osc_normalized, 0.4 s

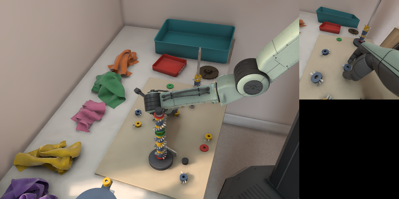R 411 -452 33, 6 -35 -94, -98 -19 0, 21, tips 20 28 149, 20 84 150, 8 53 90, -13 48 80. Camera 879 333 960, -34 -65 -68, -86 50 -5

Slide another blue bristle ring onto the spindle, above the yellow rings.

[-0.002, -0.001, -0.015, 0.000, 0.000, 0.000, 1.00, 0.000, 0.042, -0.005, 0.009, -0.042, 0.001, 0.000, 0.000, 0.000, 0.000, 0.000, 0.000]
